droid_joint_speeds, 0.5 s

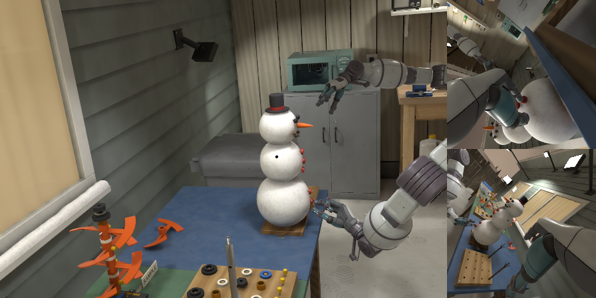R joints 50 67 -30 100 116 -45 -63, 718 -344 356, 46 32 -83, 33 80 49, 84, tips 22 -13 152, 22 128 153, 8 54 95. L joints 73 39 -121 83 -93 -78 67, 710 147 79, 92 4 38, 3 98 -18, 17, tips 21 -32 153, 23 -84 155, 9 -54 93. Torso joints 535. Base. Camera 484 1828 914, 31 -90 -32, -95 -30 -10

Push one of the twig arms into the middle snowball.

[0.00, 0.00, 0.00, 0.00, 0.00, 0.00, 0.00, 0.29, 0.000, 0.000, 0.000, 0.000, 0.000, 0.000, 0.000, 0.000, 0.000, 0.00, 0.02, 0.03, 0.21, 0.06, 0.10, -0.15, 0.89, 0.001, -0.005, 0.000, 0.000, 0.000, 0.000, -0.002, 0.001, 0.001, 0.000, 0.000, 0.000, 0.000]
